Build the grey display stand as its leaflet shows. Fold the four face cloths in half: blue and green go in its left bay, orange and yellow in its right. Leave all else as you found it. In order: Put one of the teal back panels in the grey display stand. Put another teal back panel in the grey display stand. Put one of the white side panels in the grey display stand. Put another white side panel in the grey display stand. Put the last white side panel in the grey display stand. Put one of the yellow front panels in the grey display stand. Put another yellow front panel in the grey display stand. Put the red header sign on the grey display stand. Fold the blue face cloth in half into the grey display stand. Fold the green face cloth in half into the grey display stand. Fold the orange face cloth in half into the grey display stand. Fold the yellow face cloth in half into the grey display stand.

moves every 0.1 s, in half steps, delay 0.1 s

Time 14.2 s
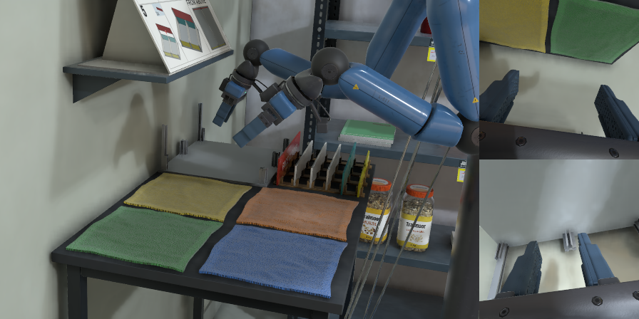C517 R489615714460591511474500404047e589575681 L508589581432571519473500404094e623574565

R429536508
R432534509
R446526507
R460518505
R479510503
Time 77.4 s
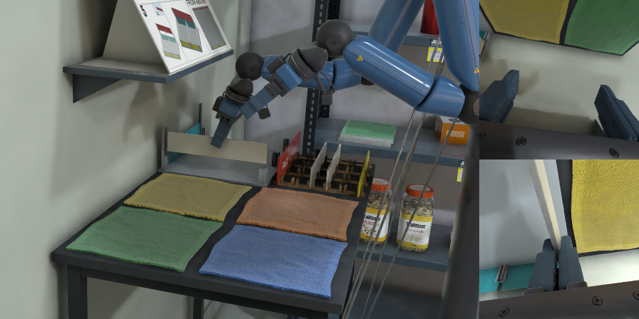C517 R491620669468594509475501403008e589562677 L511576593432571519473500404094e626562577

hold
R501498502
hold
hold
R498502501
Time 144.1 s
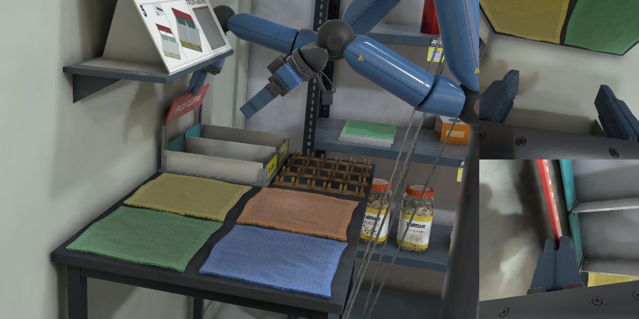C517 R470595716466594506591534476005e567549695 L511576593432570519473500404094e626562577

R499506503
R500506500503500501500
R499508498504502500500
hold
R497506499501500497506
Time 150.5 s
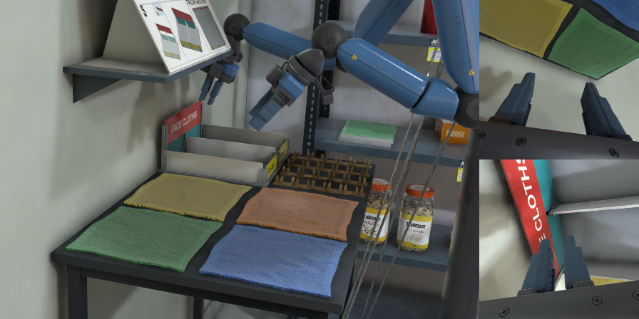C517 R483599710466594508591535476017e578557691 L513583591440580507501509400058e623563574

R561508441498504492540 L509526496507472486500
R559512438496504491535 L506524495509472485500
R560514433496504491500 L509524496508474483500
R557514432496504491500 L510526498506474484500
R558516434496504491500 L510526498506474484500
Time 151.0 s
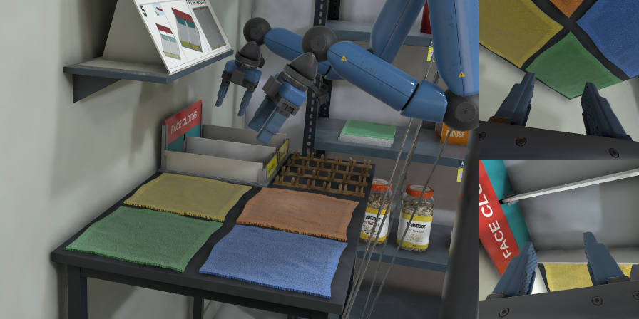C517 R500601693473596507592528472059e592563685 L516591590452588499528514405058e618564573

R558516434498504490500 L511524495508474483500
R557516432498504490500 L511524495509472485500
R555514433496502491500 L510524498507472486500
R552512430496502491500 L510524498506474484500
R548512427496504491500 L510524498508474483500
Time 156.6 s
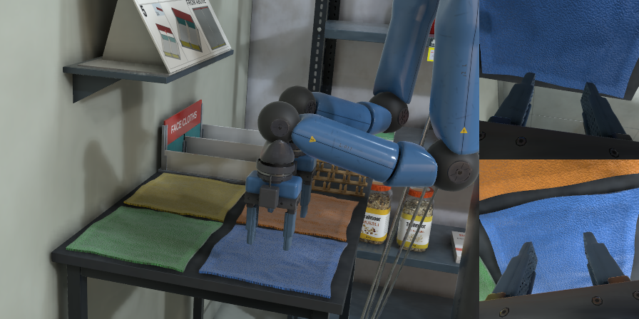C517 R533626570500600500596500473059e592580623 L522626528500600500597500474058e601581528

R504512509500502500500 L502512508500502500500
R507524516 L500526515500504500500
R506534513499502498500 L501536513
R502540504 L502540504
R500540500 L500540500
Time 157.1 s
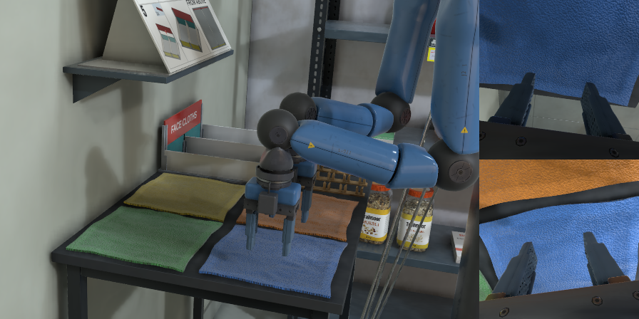C517 R534631572500600500596500472059e593580625 L522631530500600500596500472058e601581528

R500536500 L500536500
R500528500 L500528500
R503522501 L500522500
R502516499 L500516500
R500512500 L502512499
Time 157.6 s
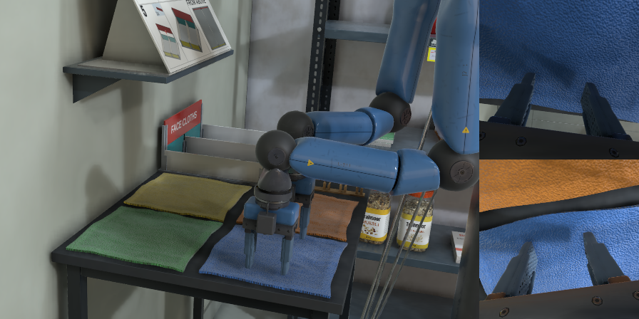C517 R534640572500600500596500472059e594581625 L522640530500600500596500472058e602581528

R500508500 L500508500
R500506500 L500506500
hold
hold
hold
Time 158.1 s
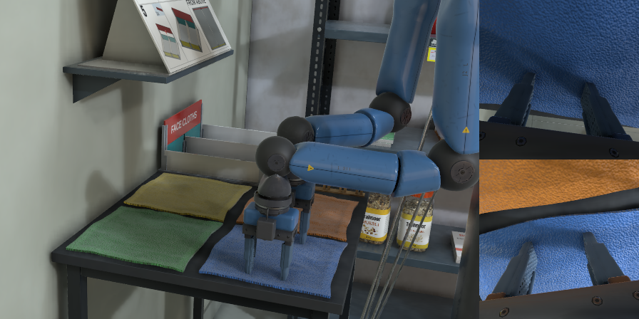C517 R534642572500600500596500472059e594581625 L522642530500600500596500472058e602581528

hold
hold
R499502498
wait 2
R499502498 L500504500
R499506498 L500506500
R499506498 L500506500
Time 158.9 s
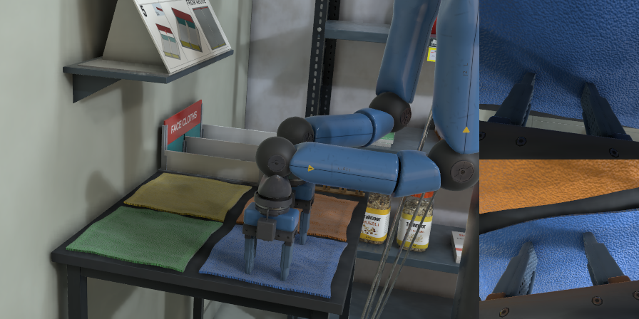C517 R534642572500600500596500472059e594580625 L522642530499600500596500472058e602581528

R499506498 L500506500
R499508498500500500500 L500506500
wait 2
R499506498500500500493 L500504500501500497493
R499504498
L500504500
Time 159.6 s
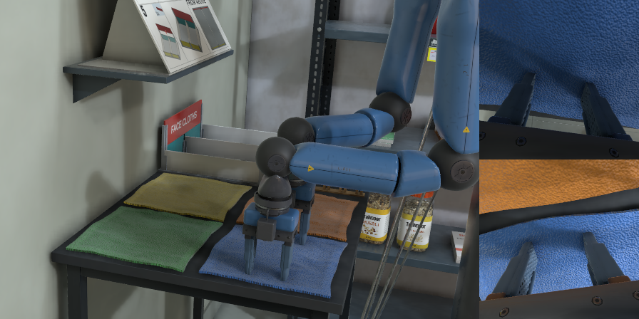C517 R534642572500600500596500472059e593580625 L522642530500600500596500472058e602581528

R499504498500500500504 L500504500500500500504
R499504498500500500504 L500504500500500500504
R500504500500500500504 L500504500500500500504
hold
hold
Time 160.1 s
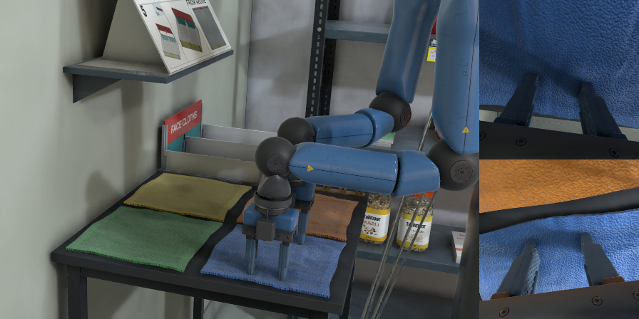C517 R534642572500600501596500472052e593580625 L522642530500600500596500472052e602581528

hold
L502504499500500500490
L502504499500500500490
L500504500500500500509
hold
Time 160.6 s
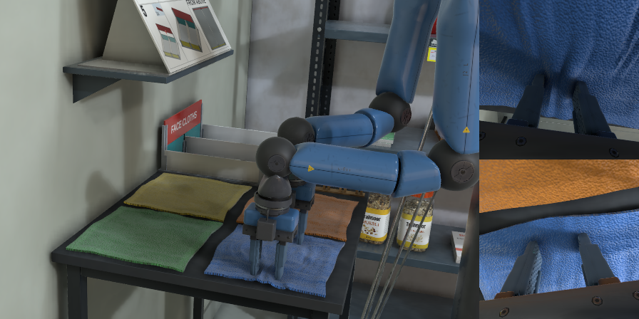C517 R534642572500600501596500472047e593580625 L522642530499600500596501472037e602581528

hold
hold
R500504500499500498504 L500504500501500497494
hold
R500504500500500500500 L500504500500500500500
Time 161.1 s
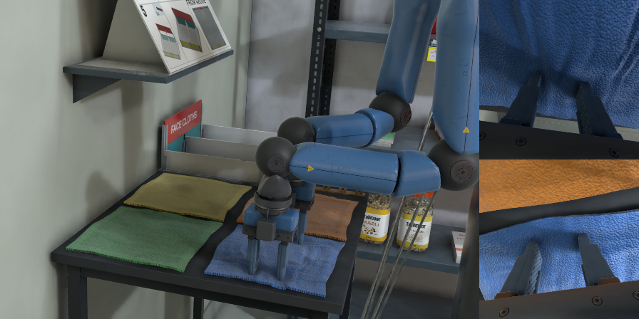C517 R534642572500600500596500472047e593580625 L522642530500600500596500472045e602581528

hold
R500504500500500500507
hold
R500504500500500500504 L500504500500500500494
hold
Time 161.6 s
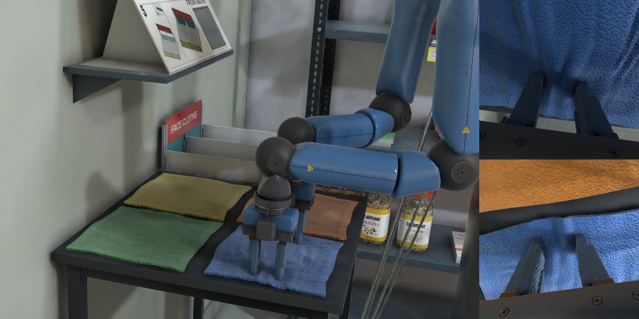C517 R534642572500600500596500472041e593580625 L522642530500600500596500472040e602581528

hold
R500504500500500500504 L502504499499500498493
hold
R500504500499500498508
hold
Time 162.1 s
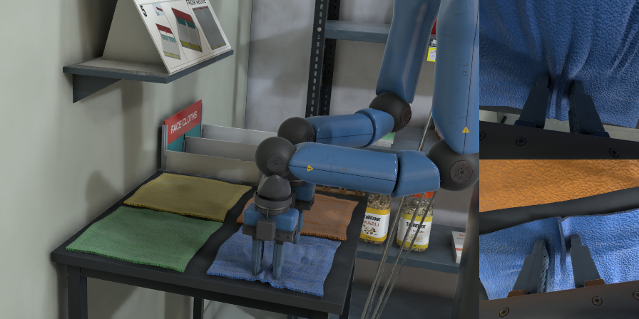C517 R534642572500600500596500472030e594580625 L522642530500600500596500472028e602581528

R500504500500500500500
R500504500500500500504 L500504500500500500493
hold
hold
R501504502500500500504 L500504500502500499494
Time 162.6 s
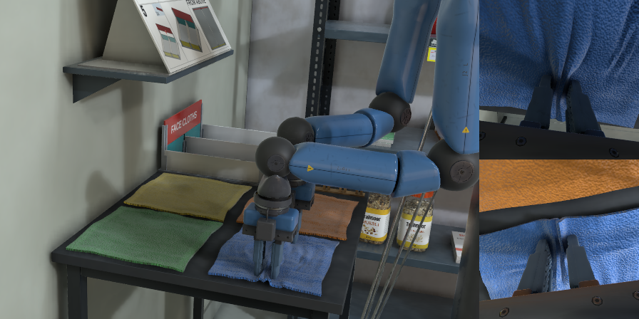C517 R534642571500600500596500472023e593580625 L522642530500600500596500472021e602581528

hold
hold
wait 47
R501504502502500499504 L502504499500500500494
hold
L500504500499500498494
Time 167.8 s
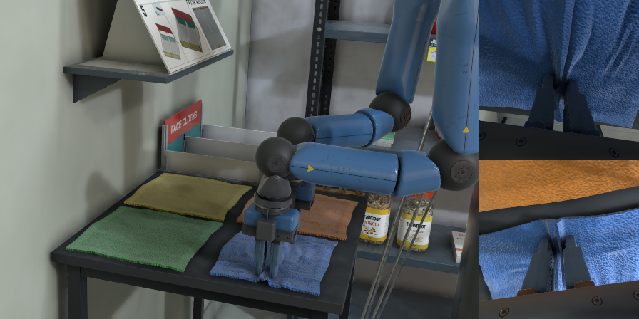C517 R534642571500600500596500472017e593580625 L522642530500600501596501472016e602581528

hold
L500504500500500500500
L502504499500500500496
R501504502500500500504
L502504499500500500497
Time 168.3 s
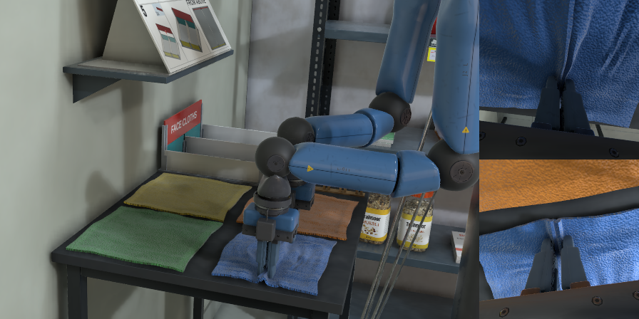C517 R534642571500600500596500472009e593580625 L522642530500600500596500472008e602581528

R501504502500500500504
hold
R501504502500500500504
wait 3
R501500502 L502498499
R501492502 L502490499
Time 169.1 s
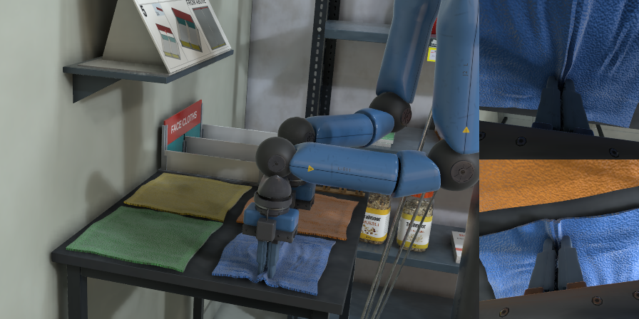C517 R534642571499600500596500472008e594581625 L522642530499600500596501472007e602581528

R500484500 L500482500
R500474500 L500474500
R500464500 L500464500
R501458502 L500458500
R500450500501500502500 L499450498502500504500
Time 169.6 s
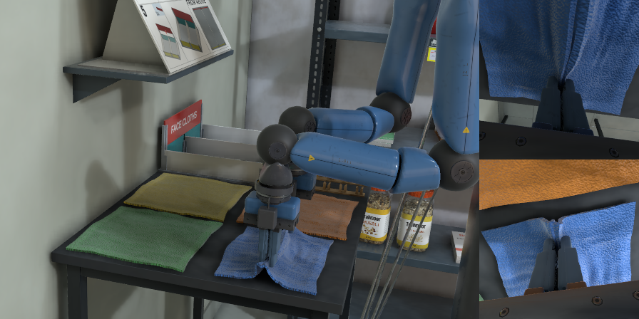C517 R534635572500600500596500472007e594581625 L522635530500600500596500472007e602581528

R500446500503500507500 L499446498502500508500
R500444500505500511500 L500444500503498512500
R502440499505500515500 L500440500505498515500
R502440499506500517500 L500440500506500517500
R501442502506500517500 L500442500506500517500
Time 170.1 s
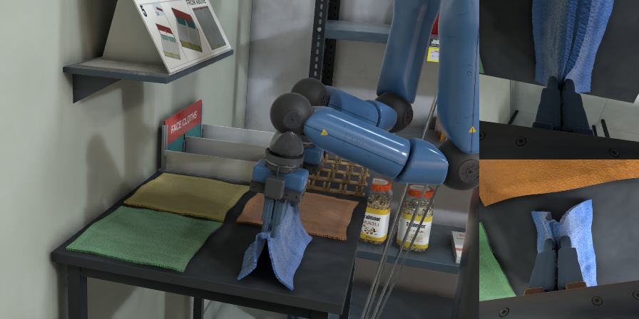C517 R534620571490599503595511472007e595581625 L522620530489599503596511473007e605581528

R498446501506500517500 L500446500504500518500
R500454500506500517500 L500452500504500518500
R500472500 L500458500506500517500
R500492500502500504500 L500464500505500515500
L500480500502500510500
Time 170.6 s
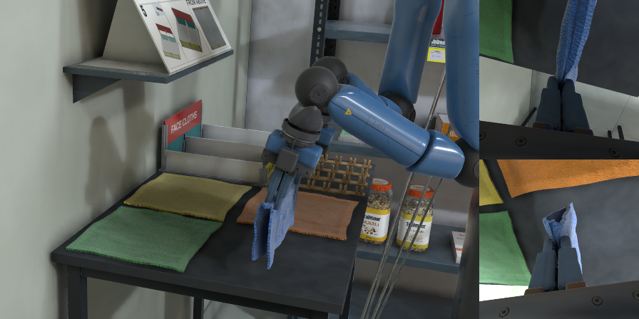C517 R534608572478597506593523473007e596581624 L522606530473596508592528473007e611580529

hold
hold
L497500499501500502500
hold
hold
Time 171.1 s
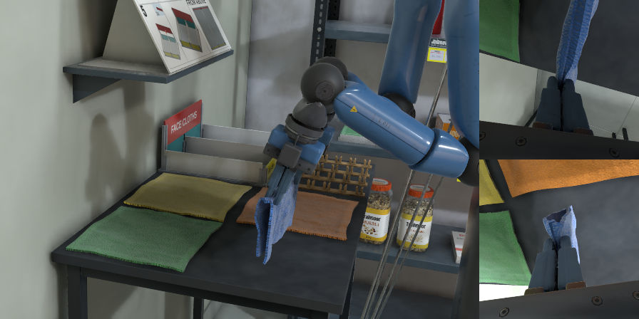C517 R534609571477597507593524473007e596581624 L522604530471595509591531474007e613579529

hold
hold
hold
hold
hold
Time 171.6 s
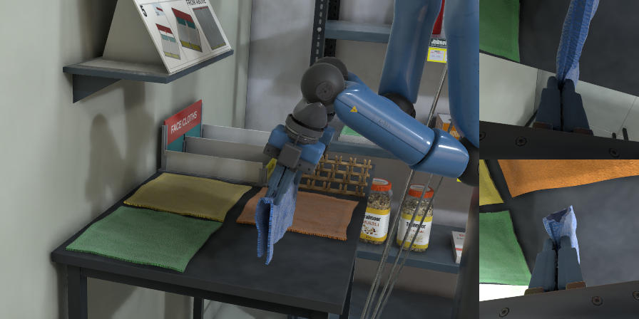C517 R534609571477597507593524473007e596581624 L522604530471595509591531474007e613579529

hold
hold
hold
L500498500
hold
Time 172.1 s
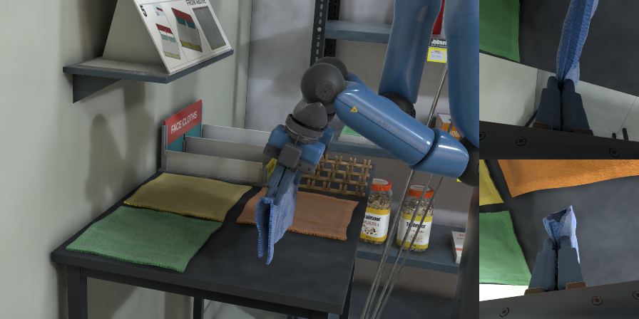C517 R534609571477597507593524473007e596581624 L522604530471595509591531474007e613579529

hold
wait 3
B500499497
B501494487
B502487472
B503480458
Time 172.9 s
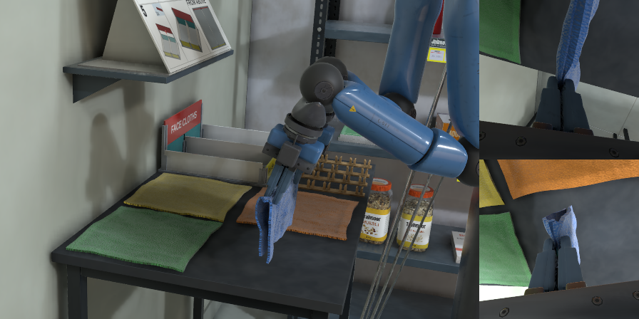C517 R534609573477597507593524471007e596581626 L521604532471595510591531472007e612579530

B504475447
L502498508 B504470437
B504468431
B504467430
B503468431
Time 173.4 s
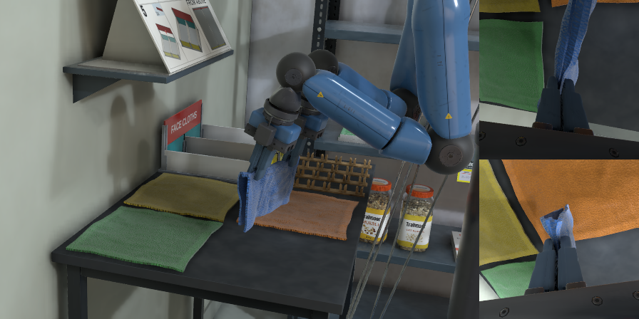C517 R535609606479597512585524453007e607581644 L514604569473595515583531454007e603579547

B503470434
B503473440
B503477450
B502483463
B502490477
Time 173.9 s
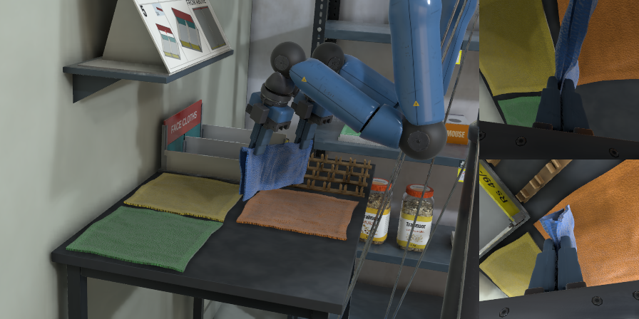C517 R546609642482597516571524434007e624581660 L516604610477595521570531435007e597579568

B501496490
hold
hold
hold
hold
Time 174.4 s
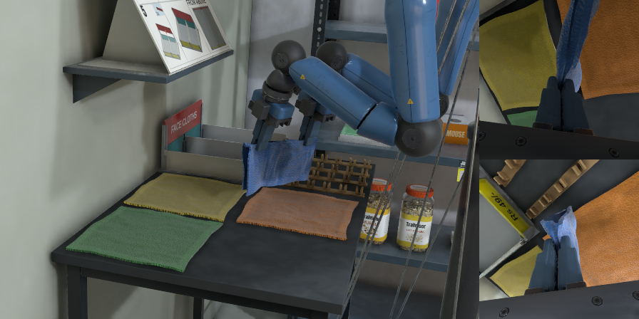C517 R548609647483597517568524431007e628581663 L517604616478595522567531432007e596579571

hold
hold
hold
hold
hold
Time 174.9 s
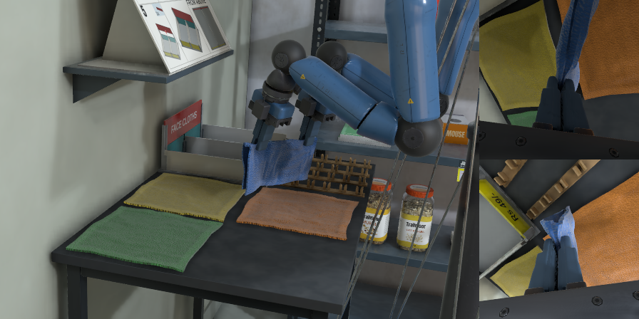C517 R548609647483597517568524431007e628581663 L517604617478595522567531432007e596579571

hold
hold
hold
hold
hold
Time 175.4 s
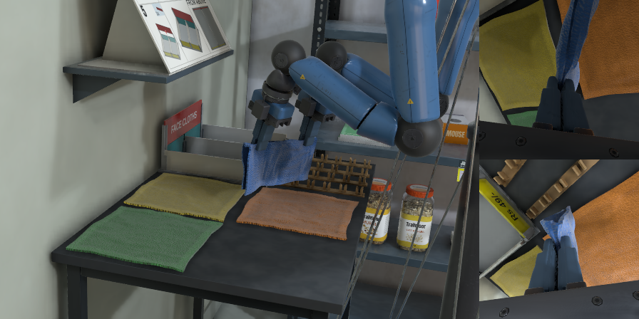C517 R548609647483597517568524431007e628581663 L517604617478595522567531432007e596579571

hold
R508488512496504502500 L501504517498504501500
R514476526493508503500 L503506536495510502500
R519476542487512506500 L504498557491514504500
R522482554484516507500 L503488573491516504500
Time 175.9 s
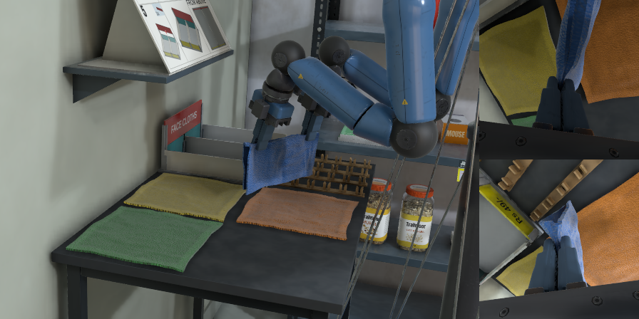C517 R550605651482597514565522427007e629581664 L518605622478595521563530429007e594580571

R520486559484518507500 L502484581491518504500
R520486557484518509500 L500484581491518504500
R516486554486520508500 L498484582491520504500
R513488553488520508500 L497486580491520504500
R511490552489520505500 L495488581491520504500
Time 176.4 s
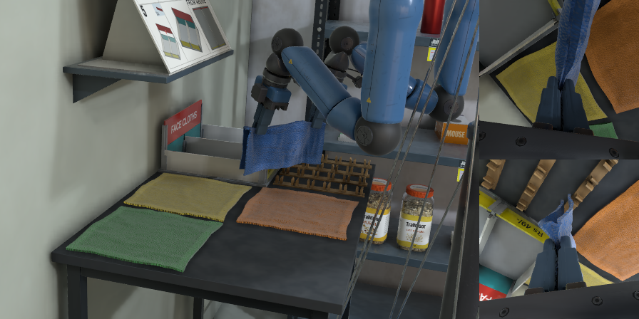C517 R555601666475597502550515415007e639582667 L518601644478596516549525417007e578582579

R511492552489522505500 L494490582490522502500
R506494552491522504500 L489494582490522502500
R502494552493522503500 L487496583491522504500
R497494550492522502500 L485494582493522503500
R490496551492522502500 L479494580492522502500
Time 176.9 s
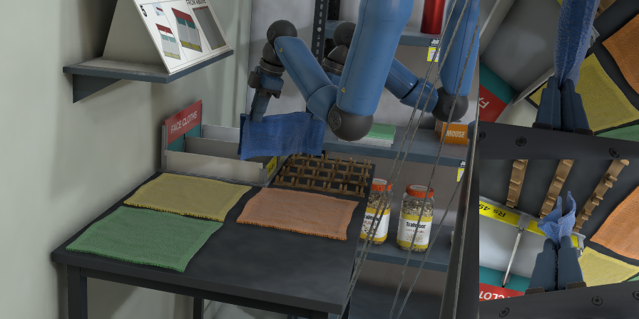C517 R556599681471596499532508405007e642582667 L515599667477597511531518407007e566580598

R486496551492522502500 L474496578492520502500
R480498549494520501500 L470498578492520502500
R475498547495520502500 L467498577492522502500
R472498544495522502500 L464496576493522503500
R468498541496522502500 L462496575493522503500
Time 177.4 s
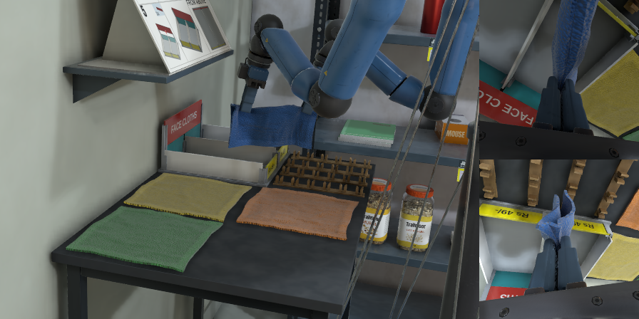C517 R550599694469595498512501401007e635582670 L508599689479597508512511401007e557572617

R466498540499522503500 L459498574494524505500
R458500539500524504500 L454500572494524505500
R452500535501524506500 L450500569494522505500
R447500533501524506500 L445500567494522505500
R443504530501522506500 L443504563494524505500
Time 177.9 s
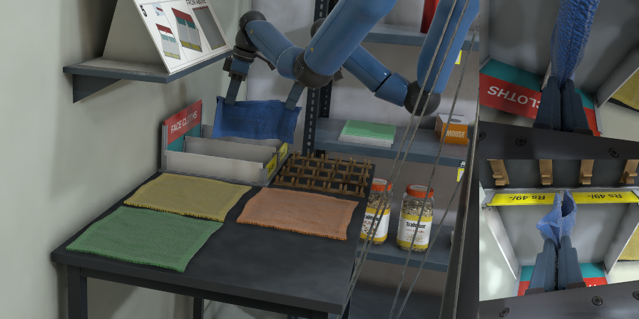C517 R539599705465594503491500400007e626580674 L497599709477597505491503400007e548558635

R438510524502520504500 L438510557496522506500
R437516516501520502500 L438516546498520505500
R452524506501514502500 L452524524501514502500
R474530496501506502500 L472528506
R490520493 L487518500501504502500
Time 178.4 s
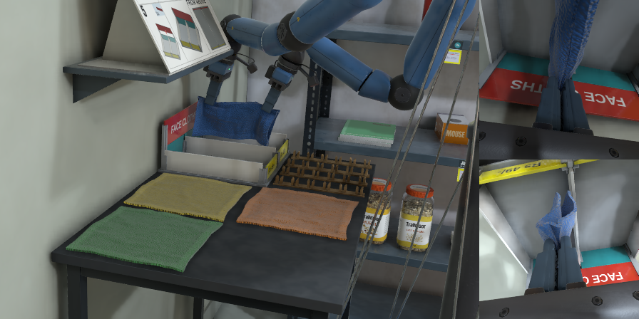C517 R524604710464593509475500403007e615578678 L483604721475597506476500403007e538539648

hold
L500498500
hold
hold
hold
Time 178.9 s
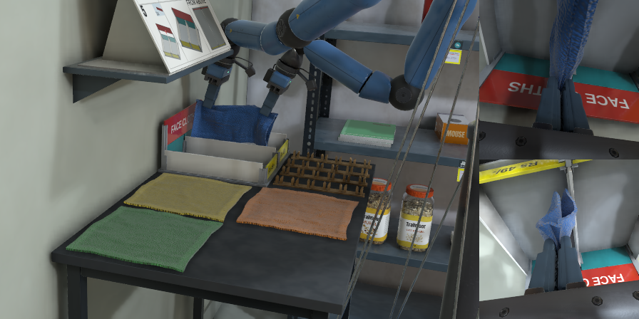C517 R524605710463593509475500403007e615578677 L482605721475597506474500403007e537537649

hold
hold
hold
hold
hold
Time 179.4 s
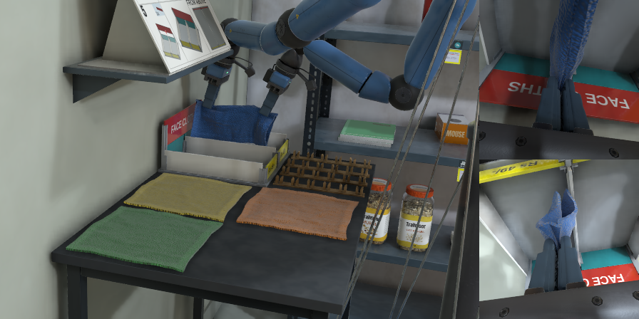C517 R523605710463593509475500403007e615578677 L482605721475597507474500403007e537537649

hold
hold
hold
hold
hold
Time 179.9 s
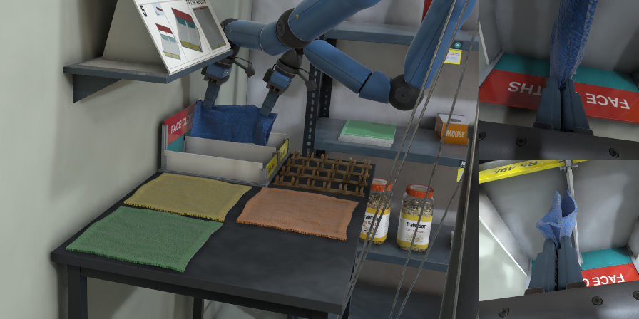C517 R523605710463593509475500403007e615578677 L482605721475597507474500403007e537537649

hold
hold
hold
hold
R498506486499502494500 L495506489500500500500
